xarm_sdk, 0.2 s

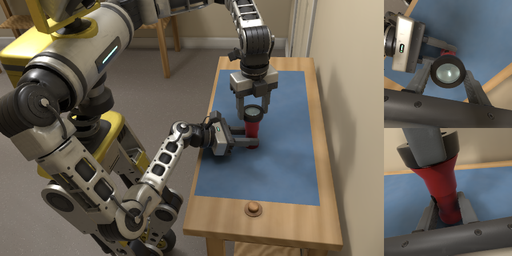R 422 124 30, 87 43 -26, 44 -90 0, 34. L 422 123 122, 0 0 -100, 84 55 0, 59. Base. Camera 519 -628 725, -26 71 -65, 96 27 -8
right.set_servo_cartesian([421.8, 123.7, 29.8, 179.8, -74.9, 26.3])
right.set_gripper_position(266)
left.set_servo_cartesian([421.5, 123.1, 122.4, -179.9, 0.0, 123.1])
left.set_gripper_position(452)
base.move(0.0, 0.0, 0.0)

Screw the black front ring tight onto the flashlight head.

right.set_servo_cartesian([421.7, 124.0, 29.8, 180.0, -74.8, 26.2])
right.set_gripper_position(0)
left.set_servo_cartesian([421.6, 123.3, 121.5, -179.9, 0.0, 123.1])
left.set_gripper_position(529)
base.move(-0.1, 0.0, 0.0)
